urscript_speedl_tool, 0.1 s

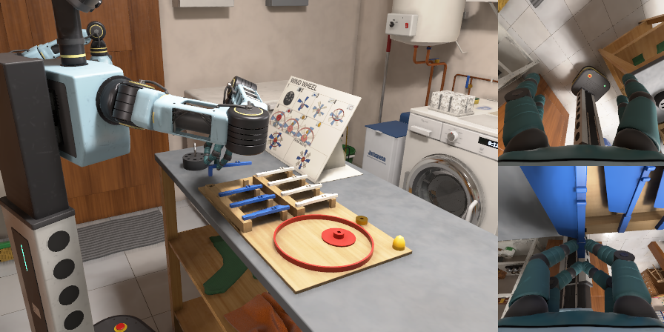R -104 446 1134, -38 90 -19, 39 -2 -92, 5, tips 18 -10 130, 19 11 131, -19 7 129, -19 -3 129. L -552 337 1595, 0 100 0, 99 0 -12, 112, tips 19 66 131, 19 -66 131, -19 -66 131, -19 66 131. Base. Camera 553, 0 37 93, 100 0 0

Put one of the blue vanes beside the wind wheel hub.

speedl(in_tool([-0.024, -0.239, -0.033, 0.73, 0.16, 1.68]), a=5) # right
rq_move(255) # right
set_thumb([0.000, 0.000, 0.000]) # right
set_index([0.000, 0.000, 0.000]) # right
set_middle([0.000, 0.000, 0.000]) # right
set_ring([0.000, 0.000, 0.000]) # right
speedl(in_tool([0.000, 0.000, 0.000, 0.00, 0.00, 0.00]), a=5) # left
rq_move(0) # left
set_thumb([0.000, 0.000, 0.000]) # left
set_index([0.000, 0.000, 0.000]) # left
set_middle([0.000, 0.000, 0.000]) # left
set_ring([0.000, 0.000, 0.000]) # left
set_base([0.000, 0.000, 0.00])
